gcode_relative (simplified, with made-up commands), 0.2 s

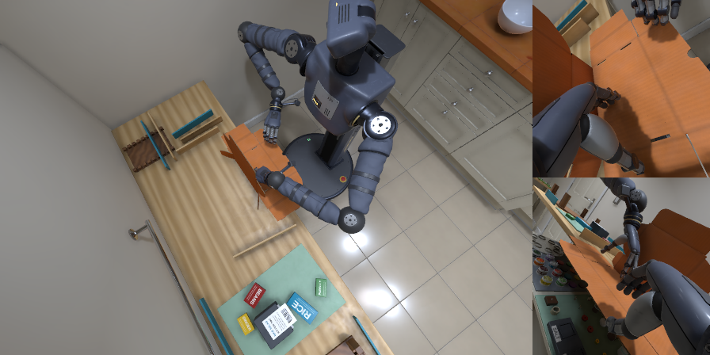R 286 -110 837, 42 41 -81, 58 56 59, 45, tips 15 17 125, 21 77 126, 4 77 125, -12 77 122, -28 80 109. L 438 46 836, -2 12 -99, -14 98 12, 96, tips 15 12 123, 21 -106 124, 4 -107 125, -12 -106 122, -28 -103 103. Base. Camera 610 376 1995, -14 -28 -95, -82 58 -5

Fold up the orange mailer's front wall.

T1 G91 G1 X-7.9 Y9.0 Z-13.1 A2.1 B-2.1 C1.0 S44.9
T2 G91 G1 X0.0 Y-0.1 Z-15.5
